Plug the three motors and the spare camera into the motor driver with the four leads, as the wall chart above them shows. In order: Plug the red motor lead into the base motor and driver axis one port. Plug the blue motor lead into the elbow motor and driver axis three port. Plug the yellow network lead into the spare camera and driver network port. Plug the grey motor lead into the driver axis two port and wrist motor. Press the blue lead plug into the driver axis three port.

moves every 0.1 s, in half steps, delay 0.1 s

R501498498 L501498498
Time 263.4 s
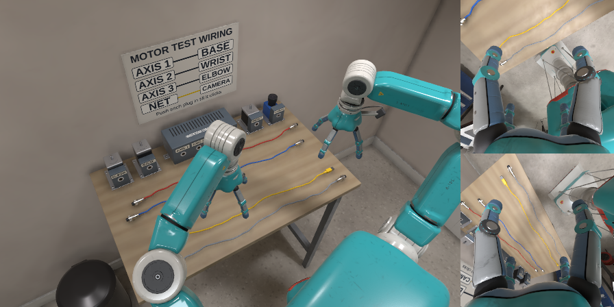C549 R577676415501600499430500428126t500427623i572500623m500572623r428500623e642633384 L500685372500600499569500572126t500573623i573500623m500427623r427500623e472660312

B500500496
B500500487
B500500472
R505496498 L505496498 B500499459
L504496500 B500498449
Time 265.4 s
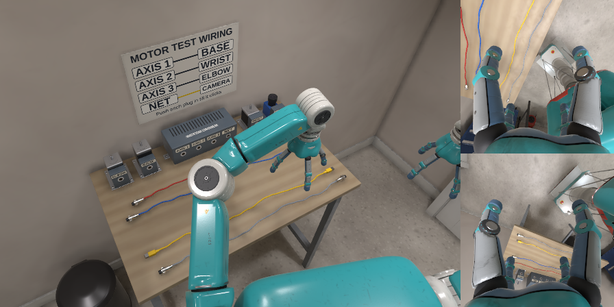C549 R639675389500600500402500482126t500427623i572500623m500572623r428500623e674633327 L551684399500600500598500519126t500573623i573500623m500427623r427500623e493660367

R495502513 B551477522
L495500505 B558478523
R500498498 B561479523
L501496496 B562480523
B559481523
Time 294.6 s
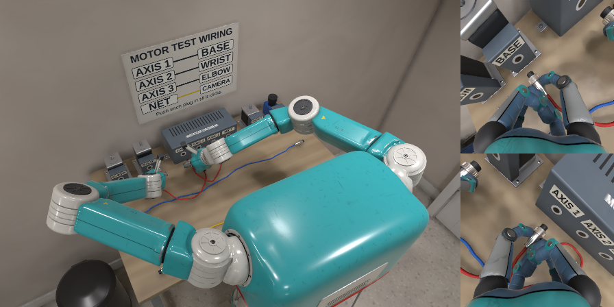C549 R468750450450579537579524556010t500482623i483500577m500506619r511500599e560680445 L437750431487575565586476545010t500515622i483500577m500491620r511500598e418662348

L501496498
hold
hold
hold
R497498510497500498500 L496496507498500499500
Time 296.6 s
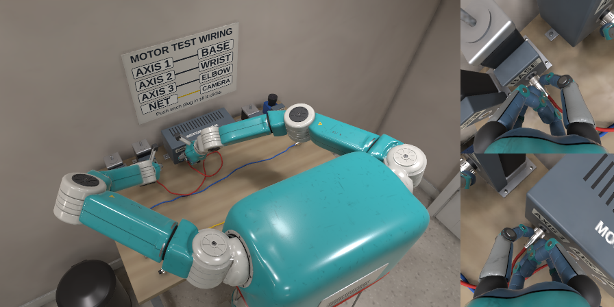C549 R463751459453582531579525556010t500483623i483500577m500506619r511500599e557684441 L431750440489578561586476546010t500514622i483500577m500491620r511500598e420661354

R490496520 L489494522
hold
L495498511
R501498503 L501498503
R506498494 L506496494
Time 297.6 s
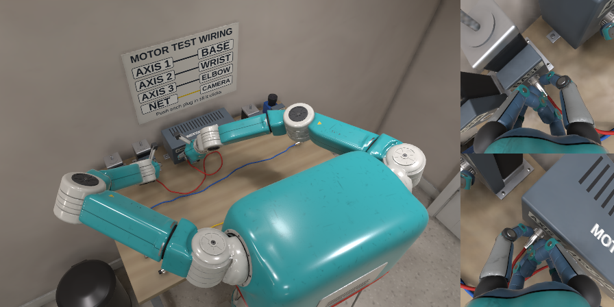C549 R462751460452582532580525555010t500482623i483500577m500506619r511500599e557684441 L431750441488578562586476546010t500514622i483500577m500491620r511500598e420661354

Rt500509496 Lt500511501m500493500
hold
Lt500507500m500493499
Lm500493500
Lm500491503
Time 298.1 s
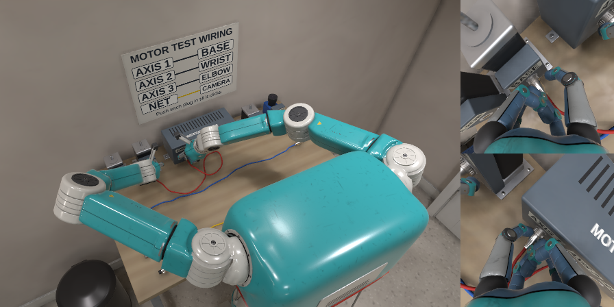C549 R462751460452582532580525555010t500482623i483500577m500506619r511500599e557684441 L431750440489578562586476546028t500525623i483500577m500484619r511500598e420661354

Lm500493504
Lm500496503
hold
hold
Rt500489500m500507500 Lm500501501
hold
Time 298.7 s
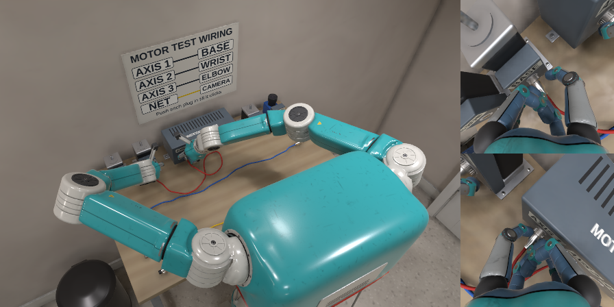C549 R462751460452582532580525555010t500482623i483500577m500506619r511500599e557684441 L431750440489578562586476546036t500526623i483500577m500476623r511500598e420661354

Rt500490500
R501496498m500507499
Rm500510502
Rm500512504
Rm500508504
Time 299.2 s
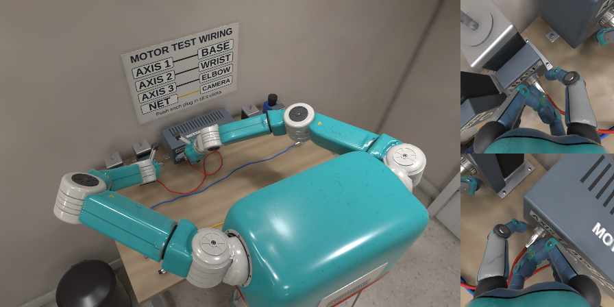C549 R463751460452582532579525555032t500471623i483500577m500517619r511500599e557684441 L431750440489578562586476546035t500526623i483500577m500477623r511500598e420661354

Rm500504503
hold
hold
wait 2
R511480490 L505486491
R523464481501502498500 L507474485
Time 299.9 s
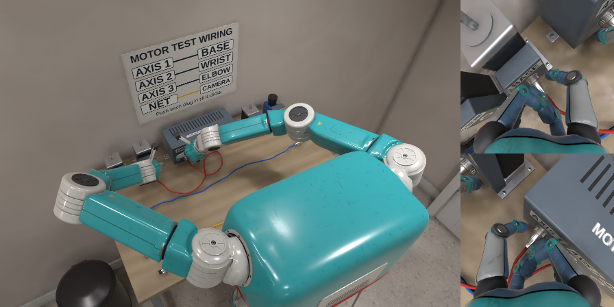C549 R463751460452582532579525555038t500471623i483500577m500523623r511500599e557684441 L431750440489578562586476546035t500526623i483500577m500477623r511500598e420661354

R543456475503510499500 L510470480500494500500
R558462470503520499500 L512476477499486502500e499486490
R567470470504528498500e522454522 L512478477498476503500e500488496
R570478473503534495500 L512480477498468503500e502494504
R575484480504538493500 L514484473497464505500
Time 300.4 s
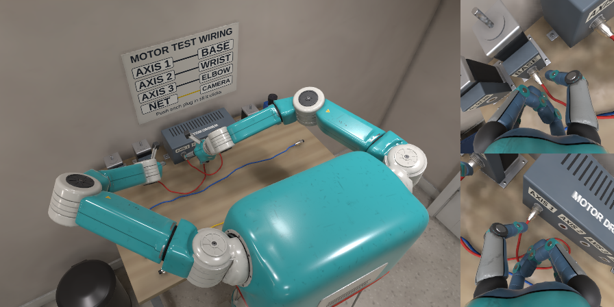C549 R475742453458582539586523545038t500471623i483500577m500523623r511500599e563672448 L433744435481578560581478555035t500526623i483500577m500477623r511500598e420658351

R576490490504538493500 L514486473497464505500
R578494503503536495500 L512486472495464504500
R577496512501536494500 L512486472495466504500
R576498518502538492500 L515488472495466504500
R573502523502538492500 L513490471495464504500
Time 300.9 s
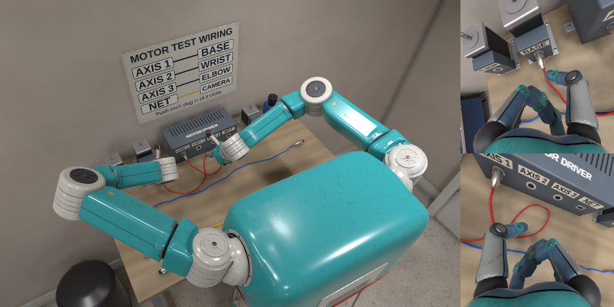C549 R497740453479582553598517513038t500471623i483500577m500523623r511500599e568667452 L436740428460579547559483579035t500526623i483500577m500477623r511500598e421657355

R571504529501536494500 L510492471495464504500e515496530
R571504534501536494500 L509492470495464504500e514496527
R570506535501536494500 L507494469493464503500e512498523
R566506538501536494500 L503498469495464501500e513506524
R567506540500536493500 L496500472495464501500
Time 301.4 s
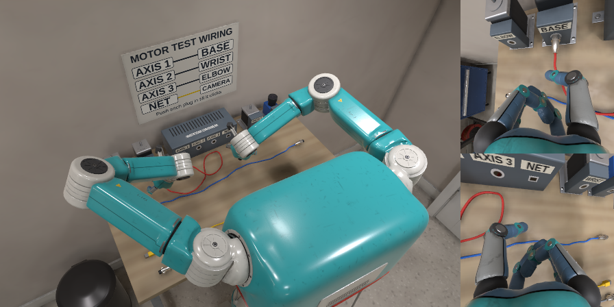C549 R517742461503581558597511479038t500471623i483500577m500523623r511500599e575668457 L438739419445579527530489595035t500526623i483500577m500477623r511500598e425657362

R567506540500536493500 L491506473495464501500
R569508537500536493500 L483510478495464501500
R570508535500538493500 L480512483493464500500
R568508534500536493500 L479512485493464500500
R569508533497536493500 L479512485494464499500
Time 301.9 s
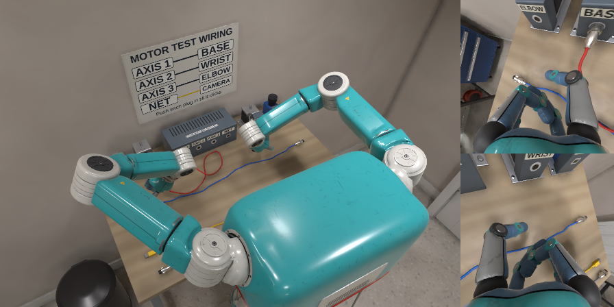C549 R534744471525581553586506450038t500471623i483500577m500523623r511500599e584669462 L435741413439579505499493600035t500526623i483500577m500477623r511500598e426660366

R572508532497536493500 L483514482494464499500
R572508532497536493500 L484514481496466500500
R572510527497536493500 L487514478496466500500
R570508524498534496500 L489514475494466499500
R560508517498524496500 L492512474496474500500
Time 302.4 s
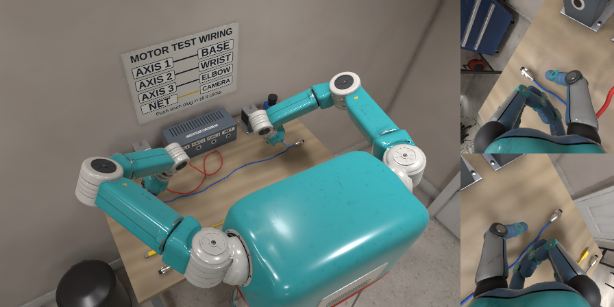C549 R556747481549579537561499421038t500471623i483500577m500523623r511500599e595672465 L430746407443579477463500593035t500526623i483500577m500477623r511500598e427665367

R547506512499516497500 L496510476498484499500
R525502506 L499504483
R509498501500502500500 L500500493500498500500
R501496498 L499498497
hold
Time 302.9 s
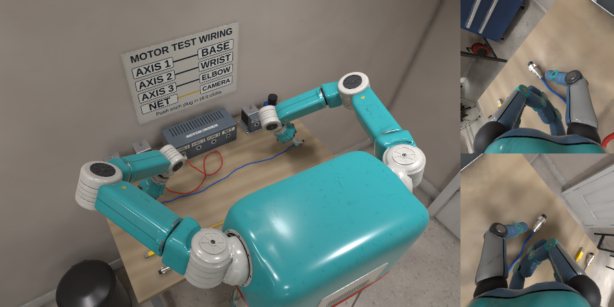C549 R566749484554579529550497414038t500471623i483500577m500523623r511500599e601673467 L429748402448579468450502587035t500526623i483500577m500477623r511500598e426667366

hold
hold
Lt500488501
hold
Lt500490500
hold
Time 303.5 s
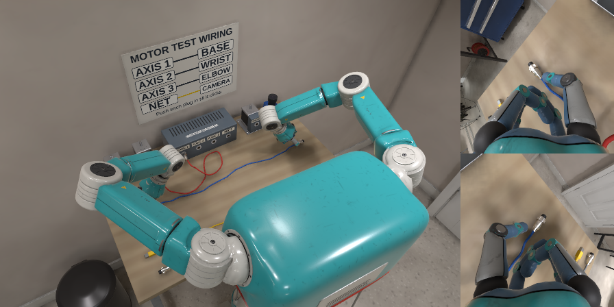C549 R566749484554579529550497414038t500471623i483500577m500523623r511500599e601673467 L429749402448579468450502587027t500517624i483500577m500477623r511500598e426667366

hold
hold
Lt500498499
hold
Lt500498499
Lt500499499
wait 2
Rt500511501
hold
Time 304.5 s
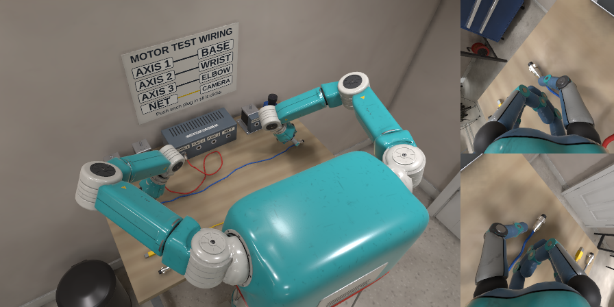C549 R566749484554579529550497414038t500471623i483500577m500523623r511500599e601673467 L429748402448579468450502587021t500511622i483500577m500477623r511500598e426667366

Rt500512500
Rt500508499
hold
hold
hold
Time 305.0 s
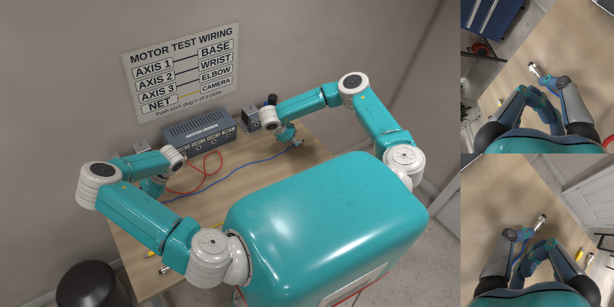C549 R566749484554579529550497414023t500486623i483500577m500523623r511500599e601673467 L429748402448579468450502587021t500511622i483500577m500477623r511500598e426667366

Rt500502499
hold
Rt500502499
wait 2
R511504505 L491504492
R522510511 L479510488
R525516513500498500500 L478516487e494502494
